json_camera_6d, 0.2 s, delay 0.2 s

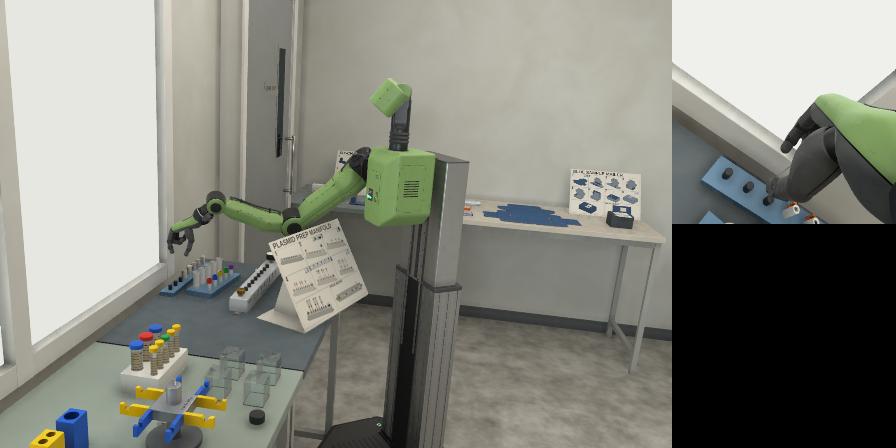R -553 96 2105, -17 96 24, -98 -19 6, 21, tips 15 22 124, 15 71 126, 6 44 74, -10 40 66. Base. Camera 803, 6 -97 -25
{"arm": {"position": [-0.553, 0.096, 2.105], "rotation": [-0.104, 0.225, -0.969, -0.980, -0.190, 0.061], "gripper": 0.021, "thumb": [0.015, 0.022, 0.124], "index": [0.015, 0.071, 0.126], "middle": [0.006, 0.044, 0.074], "ring": [-0.010, 0.040, 0.066]}, "base": [0.000, 0.000, 0.000]}

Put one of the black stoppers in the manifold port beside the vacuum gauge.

{"arm": {"position": [-0.576, 0.176, 2.089], "rotation": [0.010, 0.231, -0.973, -0.984, -0.172, -0.051], "gripper": 0.021, "thumb": [0.015, 0.021, 0.125], "index": [0.014, 0.072, 0.126], "middle": [0.006, 0.044, 0.075], "ring": [-0.010, 0.040, 0.066]}, "base": [0.000, 0.000, 0.000]}
